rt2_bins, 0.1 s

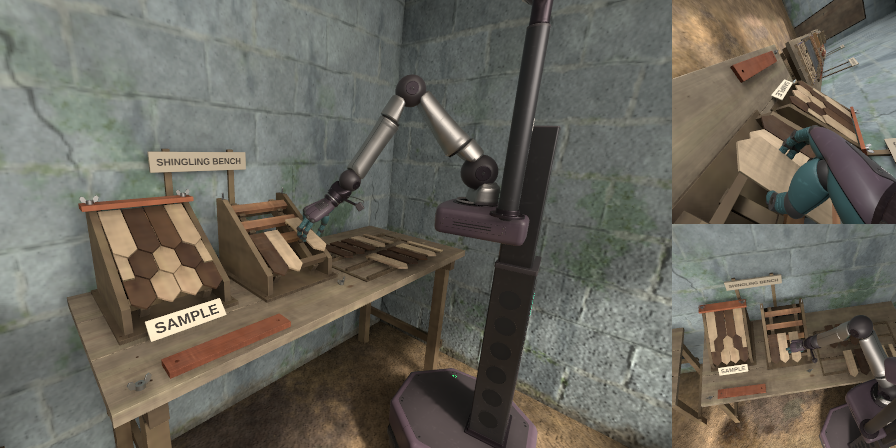R 524 312 941, 40 -8 -91, 18 98 -1, 53, tips 15 13 124, 24 81 125, 6 80 125, -10 43 56, -22 42 51. Base. Camera -170 1168 1264, 55 -80 -25, -82 -57 4

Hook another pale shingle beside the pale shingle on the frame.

0 132 129 124 128 128 128 153 128 128 128 128 128 128 128 128 128 128 128 128 128 128 128 128 128 128
